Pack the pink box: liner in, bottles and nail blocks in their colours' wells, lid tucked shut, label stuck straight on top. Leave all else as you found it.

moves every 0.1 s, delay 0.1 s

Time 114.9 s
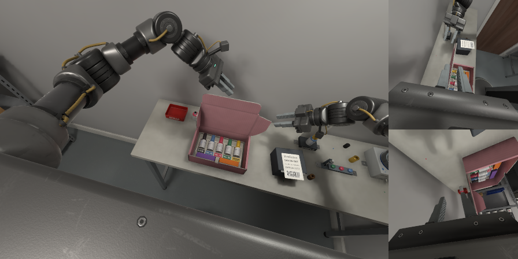C558 R591659362433566534455501411036e633587279 L535618365572567483475502403018e434581346 E515558

L500505499498500501500
L502512498497500501500
L502520498497501501500
L501524499
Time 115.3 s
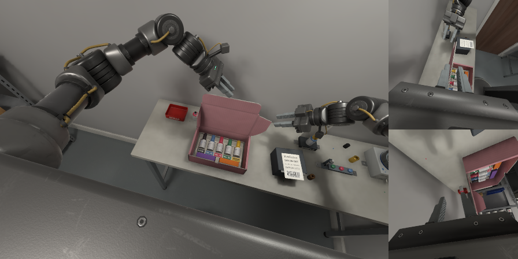C558 R591659362433566534455501411036e633587279 L536621365572567481475499403018e435582346 E515558

L500525500
L499523499500499500482
R501499498501500500500 L499516500
R501498497502500500500 L499508500
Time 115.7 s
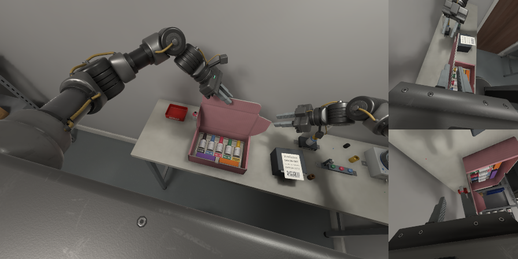C558 R591659362433566534455501411036e633587279 L536630365572567480475498403013e436586344 E515558

R493499499 L500503500
R483500502501500500500
R475500503 L501503500500500501500
R477500500
